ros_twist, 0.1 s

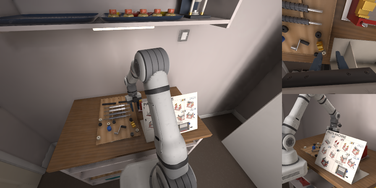R 509 85 1004, -31 -8 -95, 26 -96 -1, 38. Base. Camera 6 135 1608, 73 -14 -67, -18 -98 0

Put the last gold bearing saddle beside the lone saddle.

twist: {linear: {x: -0.137, y: 0.078, z: -0.151}, angular: {x: -0.10, y: 0.19, z: 0.16}}
gripper: {position: 0.038}
cmd_vel: {linear: {x: 0.000, y: 0.000}, angular: {z: 0.00}}
